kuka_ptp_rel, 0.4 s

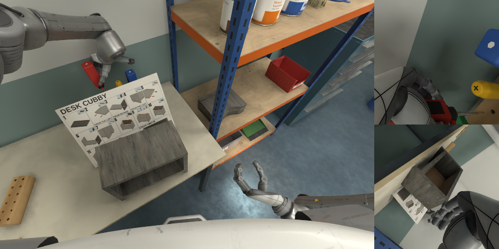R joints 11 67 -88 100 -125 -68 65, 334 -250 953, 98 10 17, -10 100 0, 46, tips 14 20 134, 25 82 135, 7 82 135, -12 82 131. L joints 88 36 -111 51 -111 70 -120, 767 336 1036, -26 46 -85, -89 -45 3, 35, tips 14 -24 134, 26 -76 136, 5 -76 135, -12 -75 132. Torso joints 887. Base. Head -5 56. Camera 128 -7 1574, 55 -5 -83, -9 -100 0

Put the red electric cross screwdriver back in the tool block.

R: GRIP(46.5)
L: PTP_REL {A1 -1.92, A2 -1.22, A3 0.22, A4 -2.32, A5 -0.19, A6 -1.70, A7 -0.54}
L: GRIP(20.3)
L: SET_thumb({thumb_x -1.0, thumb_y 0.0, thumb_z 0.0})
